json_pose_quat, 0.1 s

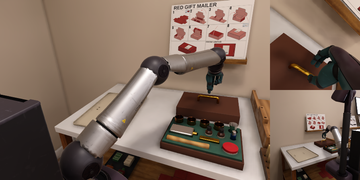R 750 -283 130, 0 0 -100, 100 0 0, 26, tips 15 26 125, 24 68 125, 6 67 125, -10 40 66, -21 39 60. Base. Camera -203 -313 521, 82 42 -39, 42 -90 -7
{"arm": {"position": [0.750, -0.283, 0.130], "rotation": [0.001, -0.708, -0.706, -0.001], "gripper": 0.026, "thumb": [0.015, 0.026, 0.125], "index": [0.024, 0.068, 0.125], "middle": [0.006, 0.067, 0.125], "ring": [-0.010, 0.040, 0.066], "little": [-0.021, 0.039, 0.060]}, "base": [0.000, 0.000, 0.000]}

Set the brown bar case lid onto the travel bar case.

{"arm": {"position": [0.748, -0.280, 0.116], "index": [0.024, 0.067, 0.125], "middle": [0.007, 0.068, 0.125]}}
